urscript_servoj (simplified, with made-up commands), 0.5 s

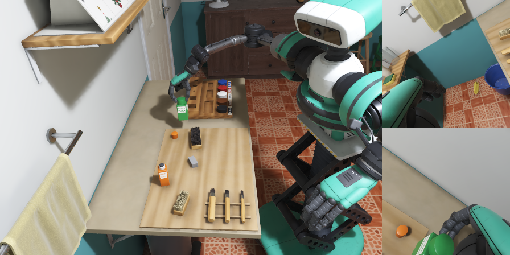R joints 79 85 -69 114 64 -68 55, 506 -384 167, -1 8 -100, 94 -34 -4, 31, tips 15 23 124, 24 69 125, 7 69 125, -10 42 56, -22 42 51. L joints -8 53 59 134 76 -105 11, 334 419 264, 0 -1 -100, -100 2 0, 96, tips 15 12 123, 21 -106 124, 4 -106 126, -12 -107 122, -28 -104 102. Torso joints 239. Base. Camera 718 800 857, -17 -80 -58, -96 26 -8
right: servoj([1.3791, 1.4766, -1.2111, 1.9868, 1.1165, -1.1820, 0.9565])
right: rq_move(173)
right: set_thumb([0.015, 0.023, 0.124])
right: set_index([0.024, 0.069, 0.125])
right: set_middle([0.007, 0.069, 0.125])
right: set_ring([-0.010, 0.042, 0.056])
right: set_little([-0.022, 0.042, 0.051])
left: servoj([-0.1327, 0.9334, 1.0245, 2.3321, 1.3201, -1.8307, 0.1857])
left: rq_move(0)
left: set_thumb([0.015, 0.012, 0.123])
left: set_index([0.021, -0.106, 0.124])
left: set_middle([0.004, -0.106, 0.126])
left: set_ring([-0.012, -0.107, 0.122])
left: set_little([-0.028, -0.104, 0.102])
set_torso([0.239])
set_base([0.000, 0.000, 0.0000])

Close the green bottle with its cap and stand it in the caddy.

right: servoj([1.3288, 1.7635, -1.2200, 1.9444, 1.3711, -0.9970, 0.6561])
right: rq_move(212)
right: set_thumb([0.018, 0.050, 0.115])
right: set_index([0.022, 0.055, 0.121])
right: set_middle([0.006, 0.056, 0.120])
right: set_ring([-0.010, 0.042, 0.057])
right: set_little([-0.021, 0.042, 0.051])
left: servoj([-0.1337, 0.9327, 1.0239, 2.3322, 1.3187, -1.8298, 0.1848])
left: set_index([0.021, -0.105, 0.124])
set_base([0.000, 0.000, 0.0002])
